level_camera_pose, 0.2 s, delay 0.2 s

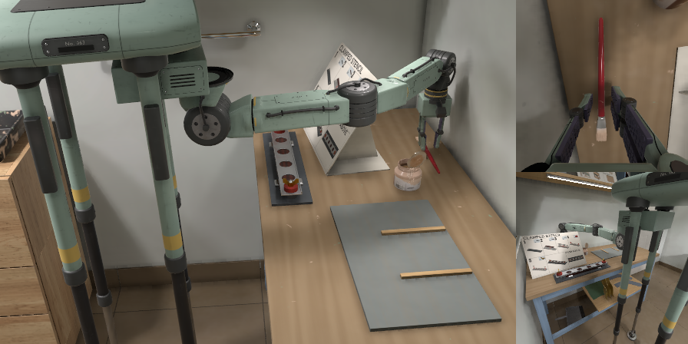R 486 762 1505, -1 100 0, -100 -1 2, 30. Base. Camera 809, -2 49 87, 100 4 0
R622690626499600500400499502030 B500500500

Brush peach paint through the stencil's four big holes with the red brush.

R622692626500600500400500502030
